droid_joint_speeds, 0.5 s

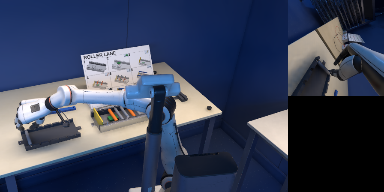R joints -61 11 92 24 31 -84, 370 644 85, 44 29 -85, -28 94 17, 8, tips 22 45 177, 22 87 178, 9 61 105, -14 57 94, -30 55 84. Torso joints 270. Base. Camera -850 386 1054, 81 -19 -55, -18 -98 7

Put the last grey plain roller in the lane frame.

[-0.01, 0.03, 0.08, 0.17, -0.11, -0.12, 0.94, 0.000, 0.000, 0.000, 0.000, 0.000, 0.000, 0.000, 0.000, 0.000, 0.000, 0.000, 0.000, 0.000, 0.000, 0.000, 0.000, 0.000, 0.000, 0.000]
